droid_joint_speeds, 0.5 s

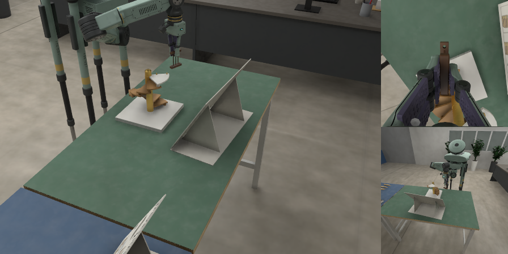R joints 62 113 -64 114 -57 102 161, 602 19 235, 0 1 -100, 98 -17 0, 10. Torso joints 611. Base. Camera 1628 -1173 947, -50 64 -58, 78 62 1

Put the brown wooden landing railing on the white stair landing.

[0.32, 0.12, -0.05, -0.54, -0.03, 0.19, 0.17, 1.00, 0.002, 0.000, 0.000, 0.000]
